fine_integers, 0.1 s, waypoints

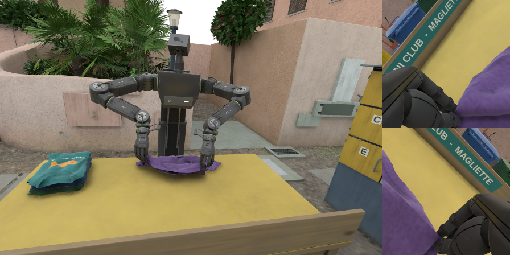R 511 -188 879, 7 0 -100, 100 -3 7, 0, tips 12 33 104, 19 43 106, 2 41 105, -11 38 102, -23 40 92. L 599 83 878, 6 -2 -100, -93 37 -6, 0, tips 13 -30 105, 19 -42 105, 7 -42 106, -11 -38 102, -23 -40 92. Base. Camera 1341 -164 1329, -92 22 -32, 20 98 7
51147,-18770,87867,22152,21562,730,0,1229,3312,10422,1860,4285,10576,230,4147,10507,-1062,3839,10240,-2347,3955,9196,59882,8281,87809,-17388,25737,-820,0,1256,-3020,10495,1871,-4155,10536,693,-4152,10591,-1071,-3806,10216,-2330,-3984,9167,0,0,0

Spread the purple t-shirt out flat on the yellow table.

50851,-18267,91565,22232,21473,764,0,1783,6806,8300,1479,2051,9362,420,3242,9991,-1061,3833,10240,-2319,4027,9191,58293,9886,91577,-17388,25738,-814,80,1697,-6179,8900,1507,-2346,9652,434,-3283,10137,-1067,-3852,10209,-2314,-3933,9162,-2,-17,1
